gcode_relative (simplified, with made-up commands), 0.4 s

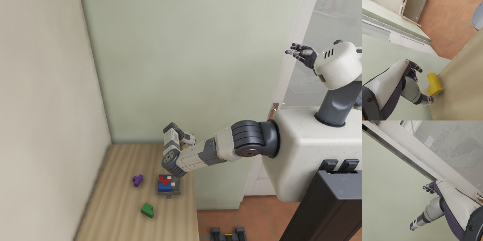R 551 -95 690, 61 79 7, 79 -61 2, 96, tips 15 -12 123, 21 106 124, 4 106 125, -13 107 122, -28 104 102. L 562 364 64, 42 -2 -91, 4 100 0, 53, tips 15 0 124, 15 -93 125, 6 -44 74, -10 -40 66, -21 -39 59. Camera -461 461 984, 82 -4 -57, -3 -100 2

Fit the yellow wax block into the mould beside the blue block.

T2 G91 G1 X1.0 Y-0.9 Z-4.7 A0.0 B0.0 C0.0 S53.5
